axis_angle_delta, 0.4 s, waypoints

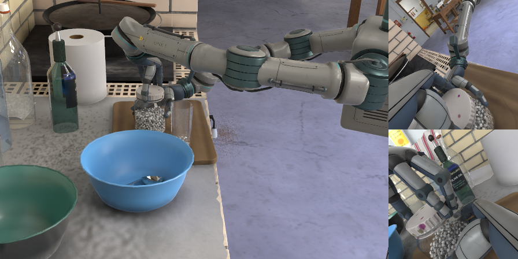R 664 151 76, -10 94 -34, 99 11 0, 85, tips 16 -2 123, 21 100 120, 4 97 123, -13 96 119, -28 93 102. L 657 155 144, -2 2 -100, -7 100 2, 77, tips 16 0 123, 22 -92 122, 4 -93 123, -12 -88 120, -28 -85 105. Camera -33 1489 792, 34 -82 -46, -92 -40 3

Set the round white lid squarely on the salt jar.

right position: 0.0 0.0 0.0; rotation: -0.77 0.64 -0.05 0.1; gripper: 7.0; thumb: 0.3 5.5 -1.1; index: 0.0 -2.6 0.3; middle: 0.0 -1.7 0.0; ring: 0.0 -0.7 0.1; little: 0.0 0.0 0.0
left position: 0.1 0.0 -0.2; rotation: -0.85 -0.52 -0.01 0.5; gripper: 9.3; thumb: -0.1 0.6 -0.1; index: -0.1 -0.9 -0.2; middle: 0.0 -0.7 0.0; ring: 0.0 -1.2 0.0; little: 0.0 -1.2 -0.5
